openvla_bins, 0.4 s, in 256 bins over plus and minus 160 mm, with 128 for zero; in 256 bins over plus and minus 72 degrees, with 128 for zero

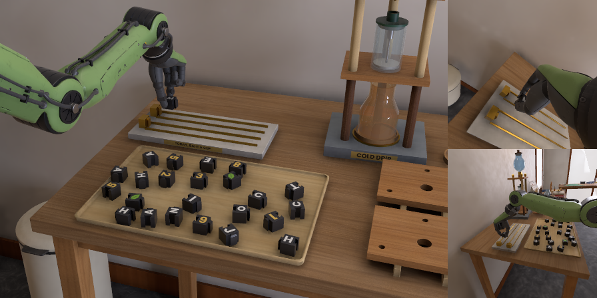R -125 -111 1285, 4 88 48, 29 -47 83, 9, tips 15 30 124, 15 63 125, 7 45 63, -10 43 56. Base. Camera 596, 0 -87 -49

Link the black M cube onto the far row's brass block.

117 125 140 127 125 126 0 128 128 128 128 128 128 128 128 128 128 128 128 128 128 128
